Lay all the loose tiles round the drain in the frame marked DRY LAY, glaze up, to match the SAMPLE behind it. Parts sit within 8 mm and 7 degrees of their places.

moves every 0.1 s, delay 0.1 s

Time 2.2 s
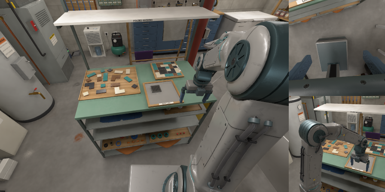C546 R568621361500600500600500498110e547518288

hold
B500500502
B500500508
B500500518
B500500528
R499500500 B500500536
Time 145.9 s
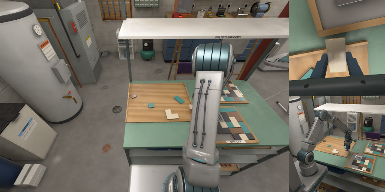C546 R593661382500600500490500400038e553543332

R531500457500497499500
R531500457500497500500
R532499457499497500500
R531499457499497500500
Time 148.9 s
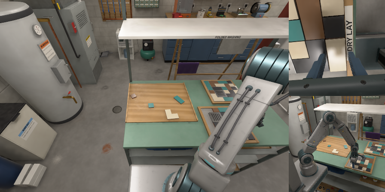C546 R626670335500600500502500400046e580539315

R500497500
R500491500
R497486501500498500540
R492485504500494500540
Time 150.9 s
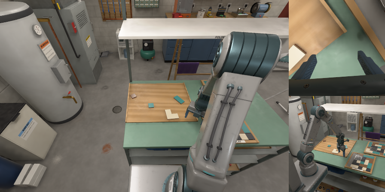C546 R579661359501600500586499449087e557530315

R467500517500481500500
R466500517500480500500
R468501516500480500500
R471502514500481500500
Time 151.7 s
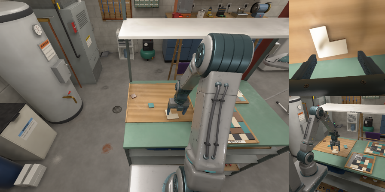C546 R555663372501600499600499502087e549533320

R495503502501495501500
hold
R500500500500500500500
hold
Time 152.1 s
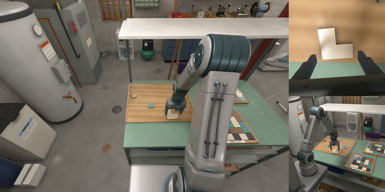C546 R552664373500600500599500511087e549534322

hold
R500508500
R500515500
R500517500
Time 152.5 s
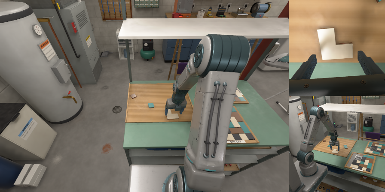C546 R553665373500600500600500510087e549534323

R500514499
R500509500
R500505500
hold
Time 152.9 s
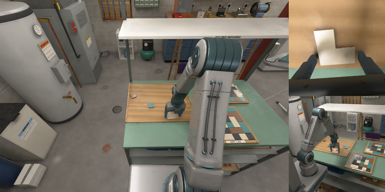C546 R553671373500600500600500510087e549538327

hold
R500500500500500500460
R500500500500500500460
R500500500500500500460
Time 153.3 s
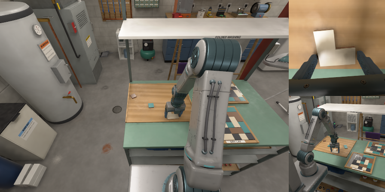C546 R553671373500600500600500510078e549538327

R500500500500500500490
R500499500500500500490
R500494500500500500490
R501487500500501500500
R504483500500504500500
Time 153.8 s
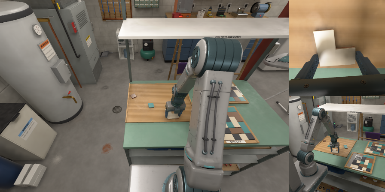C546 R553670373500600500600500510078e549537326

R509482501500508500500
R515485502500514500500
R520488503500518500500
R523492503500519500500
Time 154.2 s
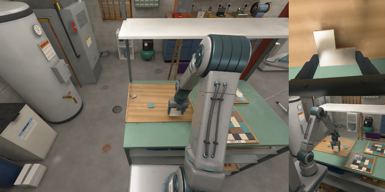C546 R557663373500600500600500495078e550534322

R525495503500519500500
R526498503500520500500
R526499503500520500500
R526500503500519500500
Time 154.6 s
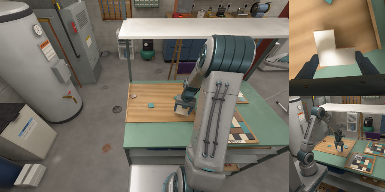C546 R568661374500600500594500467078e552534321

R527499504500519499500
R526500504500519500500
R526500503500519500500
R527500503500520500500
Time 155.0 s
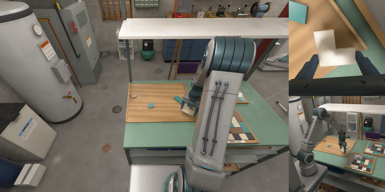C546 R579661376500600499581500442078e555536323

R526499503501520500500
R526500503500519500500
R526499504500519499500
R526500504500520499500
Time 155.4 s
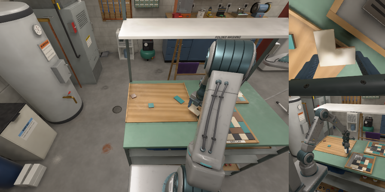C546 R590661377500600500561500421078e558538326

R526500503500519500500
R527500503500519500500
R526500503500519500500
R523501503501520500500
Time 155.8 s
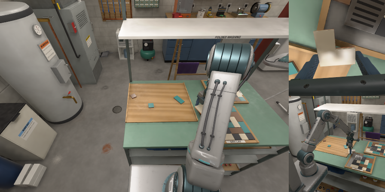C546 R601661378500600499536499407078e561541328

R522502503501519500500
R517504502500517500500
R513504502500515500500
R508504501500511499500
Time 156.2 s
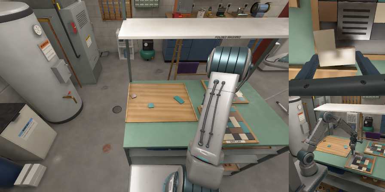C546 R609663379500600500510500401078e564545331

R506503500500507499500
hold
hold
hold
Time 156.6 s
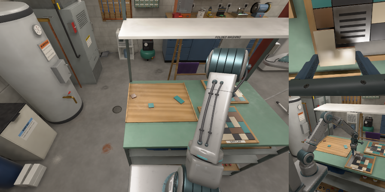C546 R611664380501600500502500400078e564547333

R499505500
R500511500
R500512500
R500509500
R500508500
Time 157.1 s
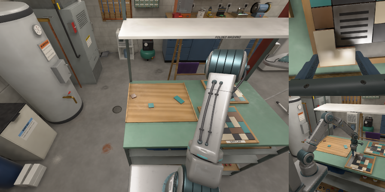C546 R611667380501600500502500400078e565549334

R500508500
R500506500
R500503500
hold
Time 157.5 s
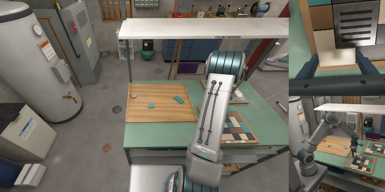C546 R611671380501600500502500400078e566550336

R500500500
hold
hold
R500500500500500501510
R500500500500500501505
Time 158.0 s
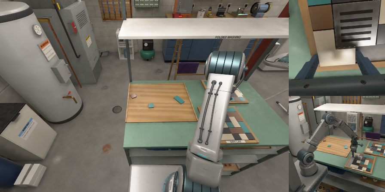C546 R611671380501600500502500400078e566551336

hold
hold
R500497500
R500491500
R496486503500499500505
